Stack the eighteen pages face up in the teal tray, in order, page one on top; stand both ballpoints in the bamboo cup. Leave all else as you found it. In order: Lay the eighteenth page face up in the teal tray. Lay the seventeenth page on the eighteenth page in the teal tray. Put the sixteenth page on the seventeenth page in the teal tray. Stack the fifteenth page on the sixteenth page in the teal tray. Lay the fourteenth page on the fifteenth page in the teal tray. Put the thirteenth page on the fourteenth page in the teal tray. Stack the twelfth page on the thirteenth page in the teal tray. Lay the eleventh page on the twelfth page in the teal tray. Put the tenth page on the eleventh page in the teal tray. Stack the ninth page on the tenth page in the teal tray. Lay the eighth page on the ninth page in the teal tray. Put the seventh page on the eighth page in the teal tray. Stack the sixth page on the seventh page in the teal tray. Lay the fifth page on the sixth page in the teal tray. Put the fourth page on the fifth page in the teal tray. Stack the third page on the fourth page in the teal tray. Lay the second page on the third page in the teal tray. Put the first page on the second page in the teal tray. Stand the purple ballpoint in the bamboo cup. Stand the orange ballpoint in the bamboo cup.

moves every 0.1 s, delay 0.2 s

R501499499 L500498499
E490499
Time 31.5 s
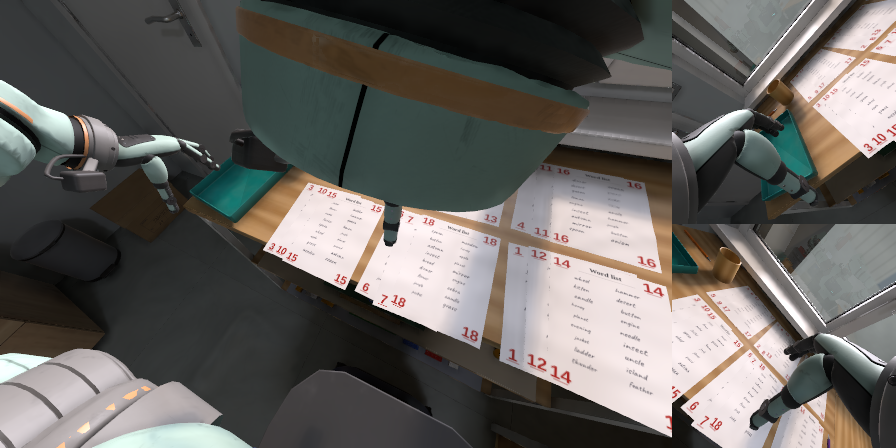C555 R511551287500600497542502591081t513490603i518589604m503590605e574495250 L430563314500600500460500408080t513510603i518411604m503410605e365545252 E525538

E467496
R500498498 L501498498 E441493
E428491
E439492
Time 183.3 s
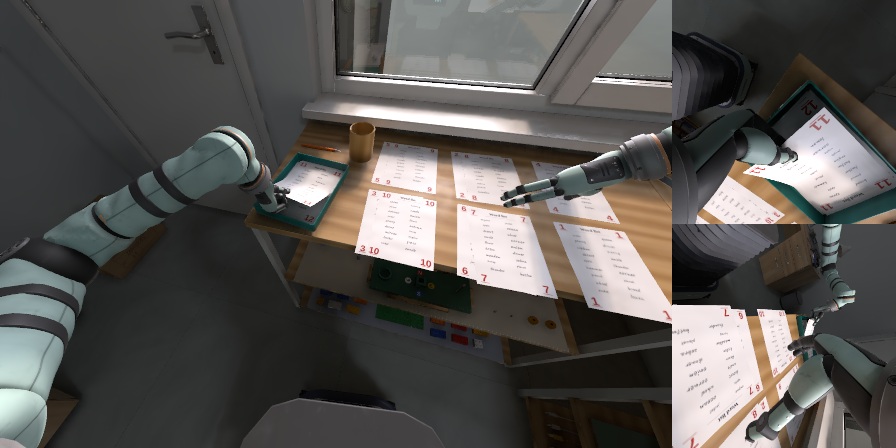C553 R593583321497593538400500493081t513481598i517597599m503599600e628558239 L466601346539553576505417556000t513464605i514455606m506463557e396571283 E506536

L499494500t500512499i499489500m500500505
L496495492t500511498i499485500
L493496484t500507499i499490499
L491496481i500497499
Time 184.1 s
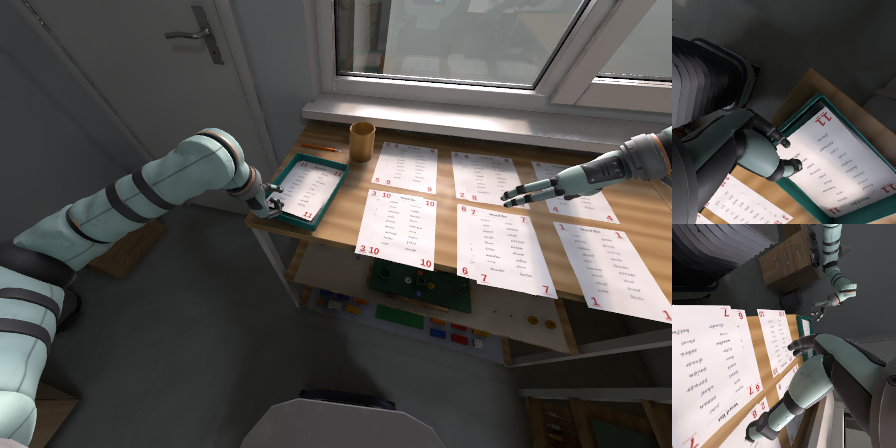C553 R593583321497593538400500492081t513481598i517597599m503599600e629558239 L463598339539553575506417555011t513477604i513443606m506463563e391568280 E506536

L500468498
L499468499
L499470499
L500479499
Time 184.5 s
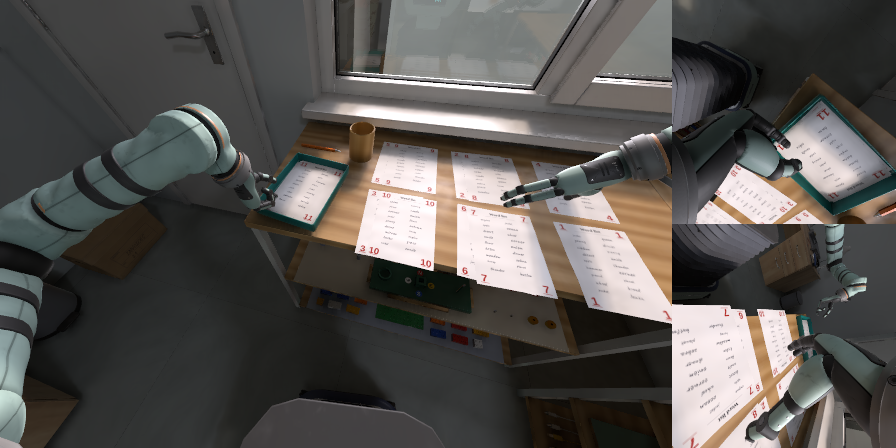C553 R593583321497593538400500493081t513481598i517597599m503599600e628558239 L463587338539553575506417556011t513477604i513444606m506463563e390561281 E506536

L500488500
hold
L499497499
hold
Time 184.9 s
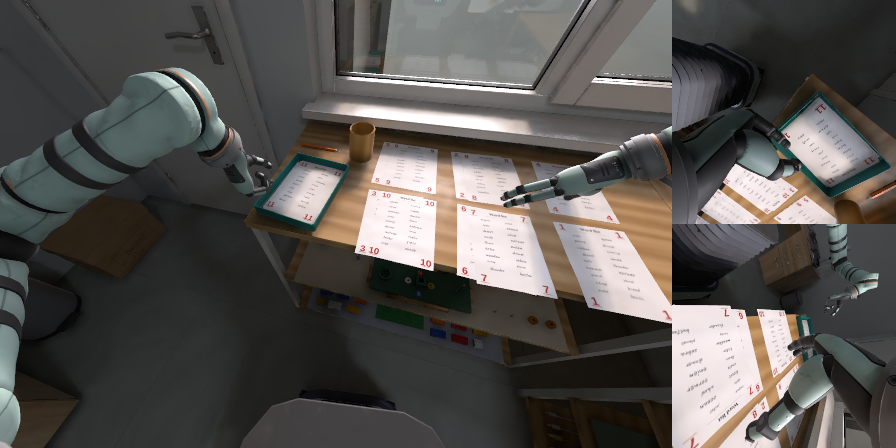C553 R593583321497593538400500493081t513481598i517597599m503599600e628558239 L463578338539553575506417556011t513477605i513444606m506463563e390555282 E506536

hold
R511499484503502500500 L519505489501499501500
R522499469506505500500 L538511479
R526499462507506500500 L544511475502499502500
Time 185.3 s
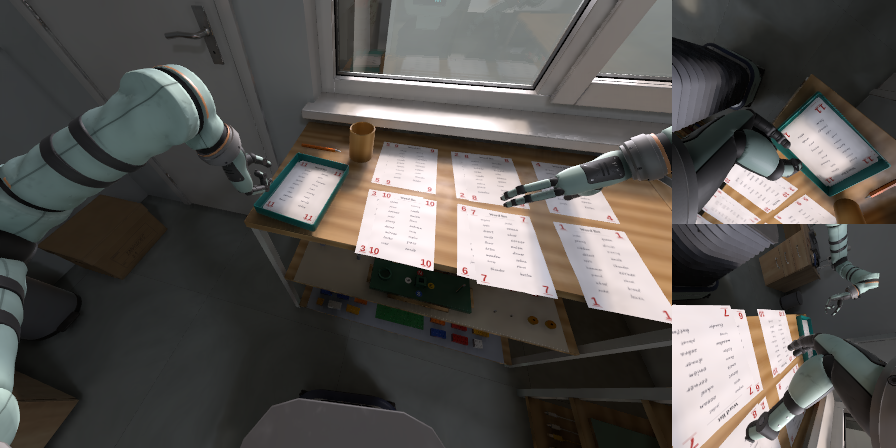C553 R593583320498592538400500493081t513481598i517597599m503599600e629558239 L464578337538553576506417556011t513477605i513444606m506463563e390554282 E506536

R525499463507505500500e508491449 L543511476502499503500e533509521
R523500465507505500500e504504452 L543512477501499502500
R523501465507505500500 L543513477501499502500
R522500467506505500500 L542513477501499502500
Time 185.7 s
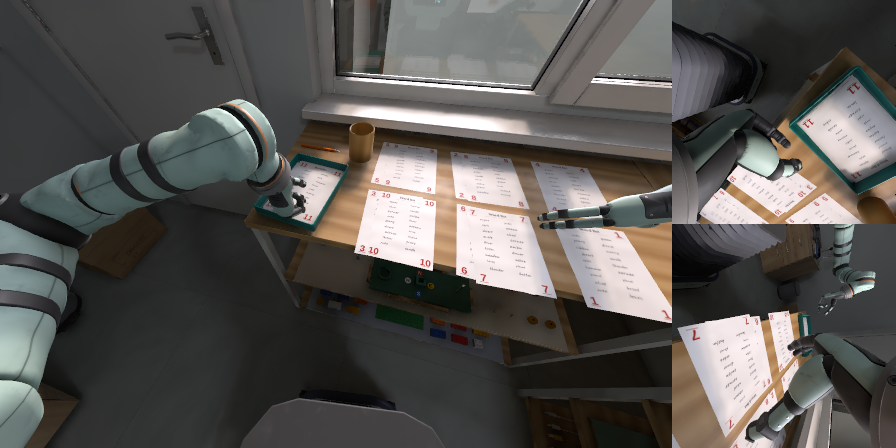C553 R604583305501587548400501501081t513481598i517597599m503599600e633553218 L483584328535552578508416553011t513477604i513444606m506463563e401557291 E506536

R520498471506505500500 L542511476502499502500
R514499480504503500500 L542512476502499502500
R507499488501502500500 L542512476501499502500
R502499495500501500500 L542512477501499501500e549505504
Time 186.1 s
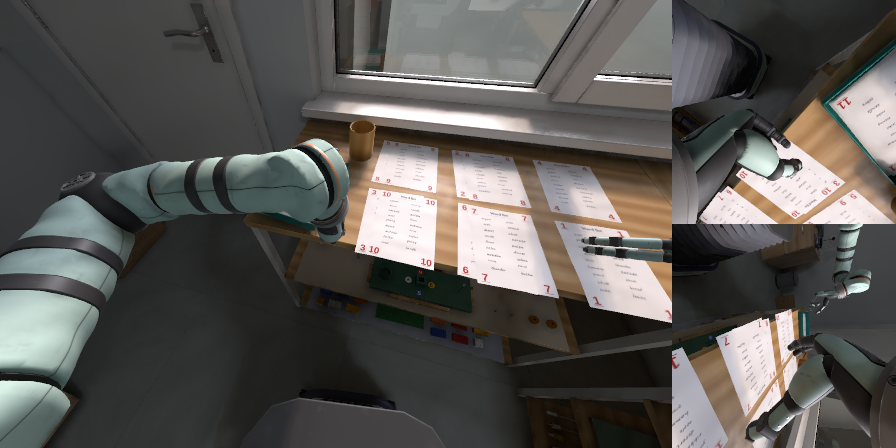C553 R614582292505582557400500509081t513481598i517597599m503599600e632561199 L502589317531552580510415551011t513477604i513444606m506463563e420557298 E506536

L542512477501499501500e550507500
L542512476501499502500e551505497
L542513476501500502500
L541512477501500501500
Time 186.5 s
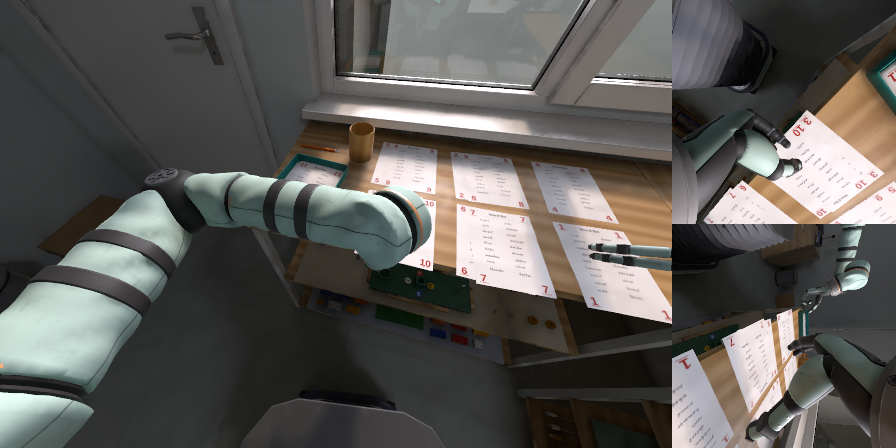C553 R615583291506582557400500510081t513481598i517597599m503599600e631564196 L521596308528551581511414550011t513477604i513444606m506463563e442559301 E506536

R499498499 L539513479501499501500
L533516484501499501500
L525519491501500501500
L514521499
